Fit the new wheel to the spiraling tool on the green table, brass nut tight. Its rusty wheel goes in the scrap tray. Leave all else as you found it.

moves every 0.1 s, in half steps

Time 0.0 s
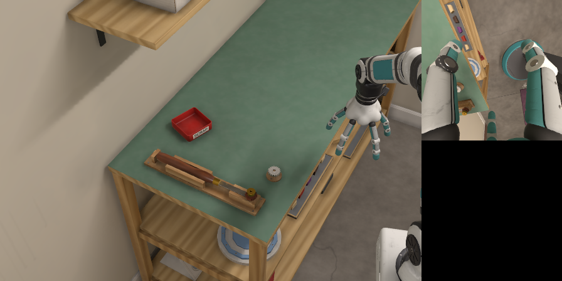C546 R597796530500600500479500402158t500410647i585472647m553573647r447573647l415472647e606675447

R501498497
B500497500
B500490500
B500480500
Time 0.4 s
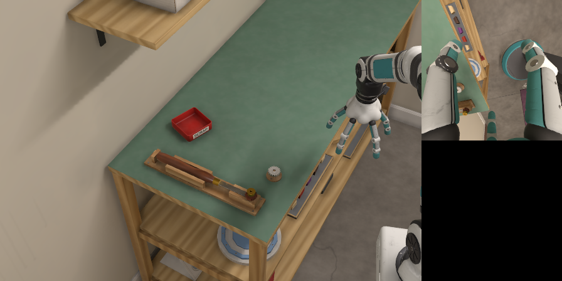C546 R597795532500600500479500402158t500410647i585472647m553573647r447573647l415472647e606675448

R501502504 B499469500
B499460500
B499453500
B499448500
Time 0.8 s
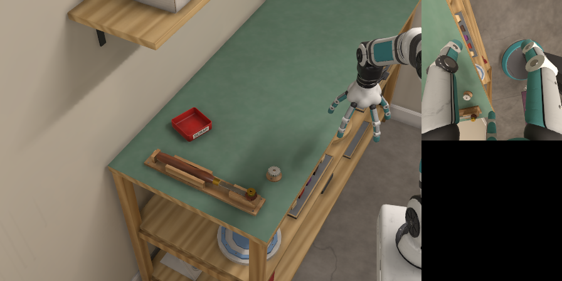C546 R602796550500600500479500402158t500410647i585472647m553573647r447573647l415472647e610675464

B499444500
B499442500
B499441500
B499442500
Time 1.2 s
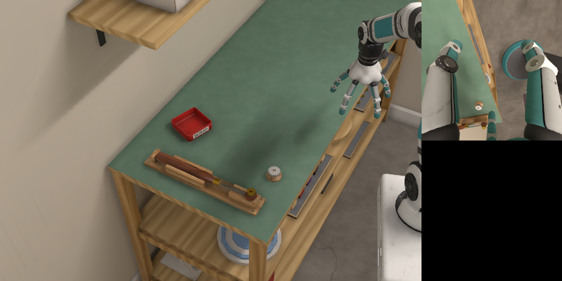C546 R608796575500600500479500402158t500410647i585472647m553573647r447573647l415472647e616675489

B499446500
B499451500
B500457500
B500465500
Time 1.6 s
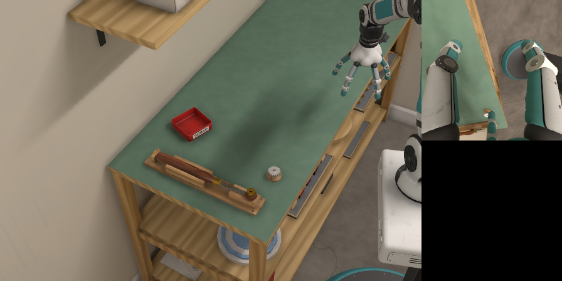C546 R612796596500600500479500402158t500410647i585472647m553573647r447573647l415472647e621675510

B500475499
B499485500
hold
hold
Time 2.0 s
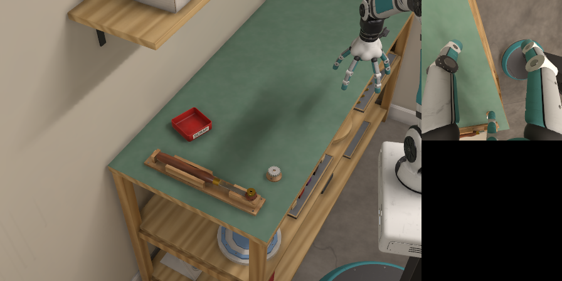C546 R614796601500600500479500402158t500410647i585472647m553573647r447573647l415472647e623674517

hold
hold
hold
hold
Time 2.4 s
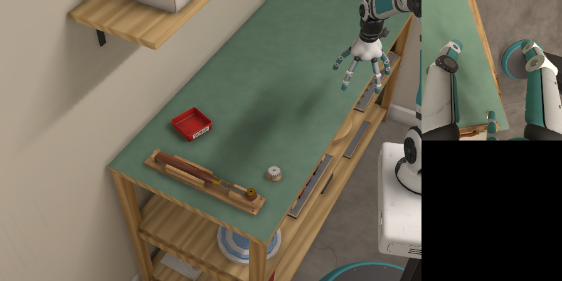C546 R614796601500600500479500402158t500410647i585472647m553573647r447573647l415472647e623675518

hold
hold
R490498490500508500500t500502500i498501500m499498500r501498500l502501500
R480500477500520500500t500505500i495502500m497496500r503496500l505502500
R463502463500538500500t500509500i492503500m495493500r505493500l508503500
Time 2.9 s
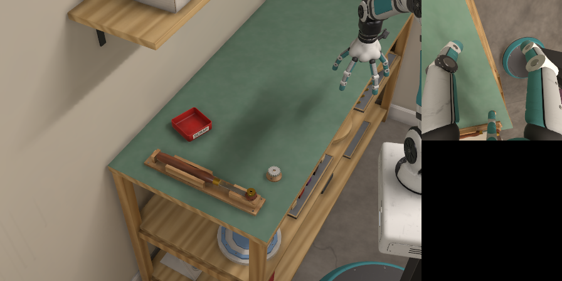C546 R612796599500600500472500404158t500412647i583473647m551571647r449571647l417473647e622674516

R447502447500552500500t500510500i491503500m494492500r506492500l509503500
R434502434500564500500t500510500i490503500m494491500r506491500l510503500
R425502425500572500500t500507500i490503500m494491500r506491500l510503500
R421504423500576500500t500506500i490503500m494491500r506491500l510503500
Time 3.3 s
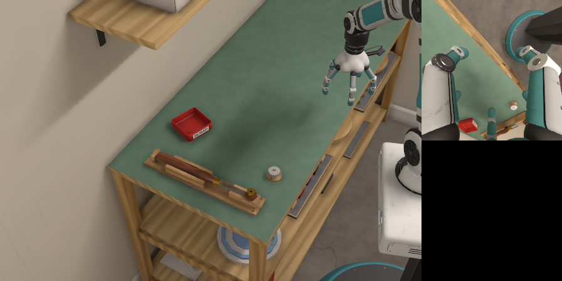C546 R598797585500600500431500427134t500425647i571477647m544560647r456560647l429477647e619671508

R421504423498576501500t500505500i490503500m493491500r507491500l510503500
R421504423499574503500t500506500i490503500m493491500r507491500l510503500
R423504422501572502500t500507500i490503500m493491500r507491500l510503500
R423504422498570501500t500508500i489504500m493491500r507491500l511504500
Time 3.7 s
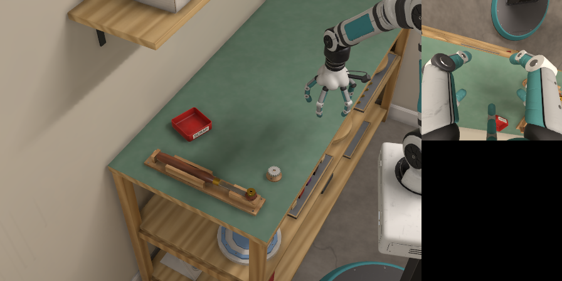C546 R580798568500600501403501476111t500432647i559480647m536550647r464550647l441481647e616669500

R422504425498570501500t500508500i489504500m493491500r507491500l511504500
R422504425498570501500t500509500i490503500m497496500r503496500l510503500
R422504425499570503500t500509500i496501500m497496500r503496500l504501500
R422504425499568503500t500509500i496501500m498497500r502497500l504501500
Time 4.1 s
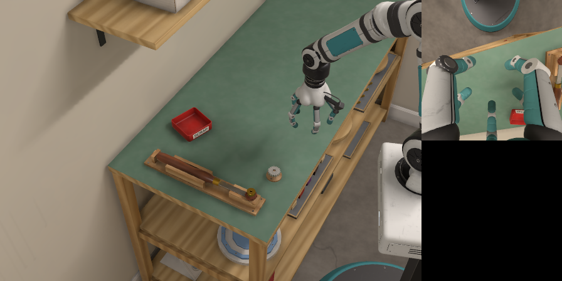C546 R563799551500600501404500529092t500443647i548484647m531542647r469542647l452484647e612668494

R422502425498568501500t500504500
R422504425498570501500t500505500
R421504426499570503500t500503499i496501499m497496499r503496499l504502499
R421504426499570503500t500507499i491503498m494492498r506492498l509503498
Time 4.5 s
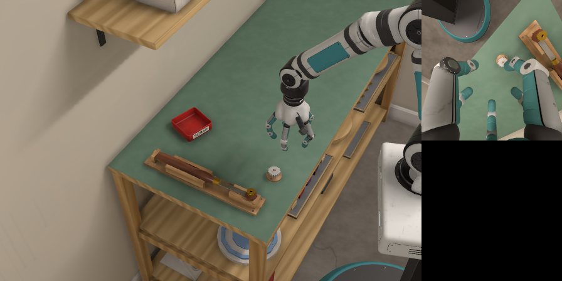C546 R545800535501600501432500573083t500449647i546485647m528539647r471539647l454485647e607669491

R422504425498570501500t500502500i501500500m500500499r500500499l499500500
R425502428497570502500i503499500m502502500r498502500l497499500
R430504432498566504500m503504501r497504501
R444502446499552503500l498499500
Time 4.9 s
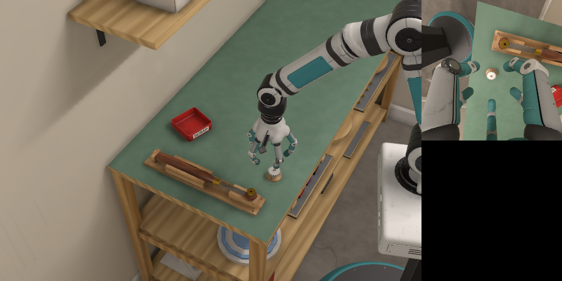C546 R529801519500600501477499597080t500451647i546485646m528538646r472538646l454485646e599670489

R461500464498538501500
R477500480498524501500
R487500487498514501500
R493498493498508501500
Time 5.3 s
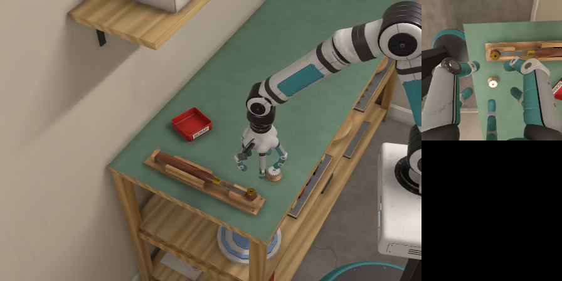C546 R522802512500600500498500600081t500451647i547485646m528539647r472539647l454485646e595672488

R498498497500504500500
R500498500500502500500
hold
hold
hold
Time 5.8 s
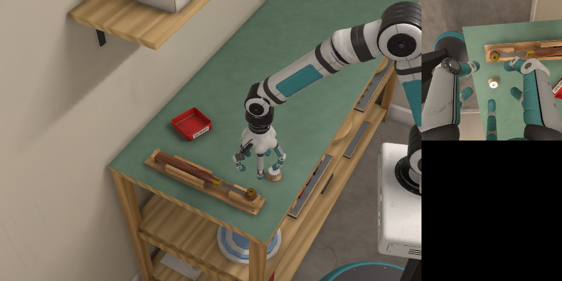C546 R521801512500600500500500600081t500451647i547485646m528539647r472539647l454485646e594672488

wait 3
R504498502
hold
hold
R503498501
R502500499501504502500t500502500i499501500m499499500r501499500l501500500
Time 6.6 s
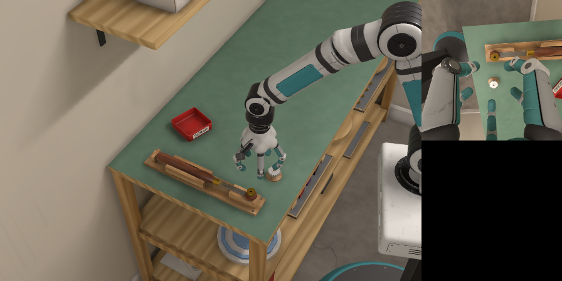C546 R522801512500600500500500600081t500451647i547485646m528539647r472539647l454485646e594672488

R499508498501522502500t500506500i496502500m497496500r503496500l505502500
R495516496500544500500t500509500i492503500m495493500r505493500l508503500
R490526492500566500500t500511500i490503500m494491500r507491500l510503500
R489532491500580500500i489503500m493491500r507491500l511503500
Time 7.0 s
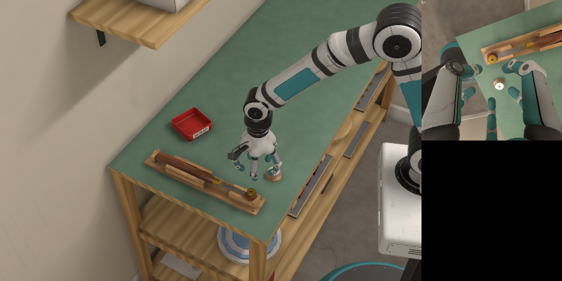C546 R520805511500600501531499595066t500460647i540487646m524533647r476533647l461487646e591673488

R489534491498586501500t500506500i494502500m497496500r503496500l504501500
R490536492498588501500t500504500i496501500m497496500r503496500l504502500
R493536493500588500500t500502499m499498499r501498499
R494536494501588502500t500505498i494502498m495494498r504494498l507502498
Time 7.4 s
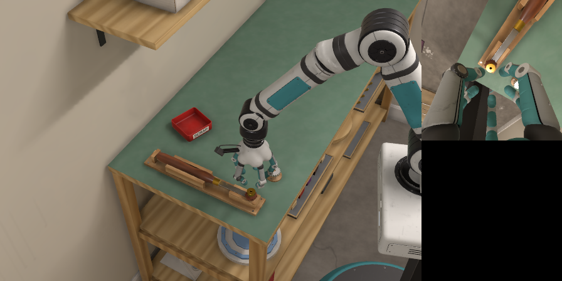C546 R517813509501600500583499556052t500466647i534489646m520528647r480528647l467489646e584677490

R495534496501584502500t500501500i498501500m499499500r500499500l502500500
R501532497500576500500t500502500i498501500m499498500r501498500l502500500
R500524500500556500500t500504499i495502498m497495498r504495498l505502498
R503514501500534500500t500499501i500500501m501501501r499501501l499500501
